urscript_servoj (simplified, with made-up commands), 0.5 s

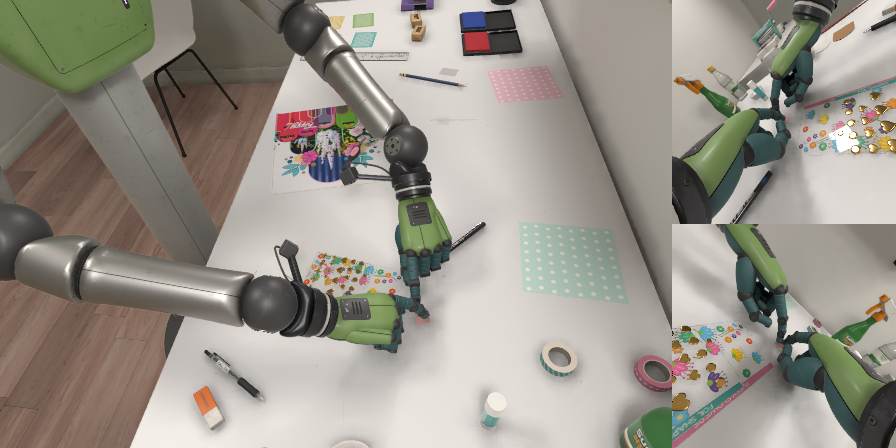R joints 44 17 -59 52 73 -24 -31, 679 -62 0, 19 18 -97, 72 64 26, 0, tips 33 78 94, 29 109 121, 5 40 64, -10 38 59, -22 37 55. L joints 43 16 -53 52 78 -31 -45, 668 49 3, 16 -20 -97, -64 72 -26, 0, tips 33 -78 94, 29 -110 121, 6 -40 64, -10 -38 59, -22 -38 55. Camera 858 -326 621, -46 49 -74, 81 57 -12
right: servoj([0.7737, 0.3030, -1.0298, 0.9124, 1.2682, -0.4273, -0.5355])
right: rq_move(255)
right: set_thumb([0.033, 0.078, 0.094])
right: set_index([0.029, 0.109, 0.121])
right: set_middle([0.005, 0.040, 0.064])
right: set_ring([-0.010, 0.038, 0.059])
right: set_little([-0.022, 0.037, 0.055])
left: servoj([0.7463, 0.2710, -0.9223, 0.8992, 1.3680, -0.5437, -0.7846])
left: rq_move(255)
left: set_thumb([0.033, -0.078, 0.094])
left: set_index([0.029, -0.110, 0.121])
left: set_middle([0.006, -0.040, 0.064])
left: set_ring([-0.010, -0.038, 0.059])
left: set_little([-0.022, -0.038, 0.055])

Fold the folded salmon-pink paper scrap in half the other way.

right: servoj([0.7657, 0.2885, -1.0171, 0.8804, 1.3152, -0.4167, -0.6008])
right: set_thumb([0.033, 0.078, 0.095])
right: set_index([0.029, 0.110, 0.122])
right: set_ring([-0.010, 0.037, 0.060])
left: servoj([0.7456, 0.2412, -0.9079, 0.8414, 1.4000, -0.5352, -0.8505])
left: set_thumb([0.033, -0.078, 0.095])
left: set_index([0.029, -0.109, 0.122])
left: set_middle([0.005, -0.039, 0.064])
left: set_ring([-0.010, -0.037, 0.059])
